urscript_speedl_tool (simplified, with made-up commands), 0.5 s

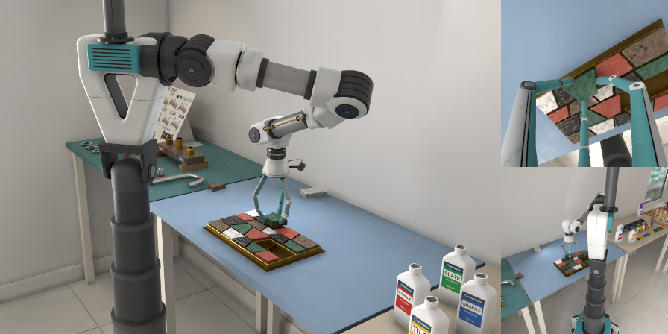R 82 701 1608, 0 100 0, -43 0 -90, 51, tips 0 -31 199, 27 16 199, -29 16 199. Base. Camera 752, 0 31 95, 100 0 0

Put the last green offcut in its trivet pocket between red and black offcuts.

speedl(in_tool([0.007, 0.002, 0.016, 0.01, 0.00, -0.03]), a=5)
rq_move(202)
set_thumb([-0.002, 0.000, -0.001])
set_index([0.003, -0.001, 0.000])
set_middle([0.000, 0.000, 0.000])
set_base([0.000, 0.000, 0.000])
